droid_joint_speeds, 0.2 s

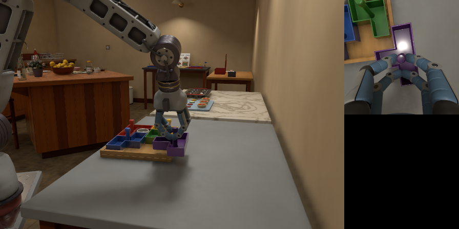R joints 8 16 109 21 50 10, 830 -8 105, 15 25 -96, 86 -52 0, 12, tips 19 -14 146, 18 14 146, -18 5 143, -18 -5 143. Torso joints 312. Camera 611 -798 360, 25 94 -23, 97 -26 0

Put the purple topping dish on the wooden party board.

[-0.14, -0.19, 0.27, -0.07, -0.31, 0.81, 1.00, 0.000, 0.000, 0.000, 0.000, 0.000, 0.000, 0.000, 0.000, 0.000, 0.000, 0.000, 0.000, 0.000]
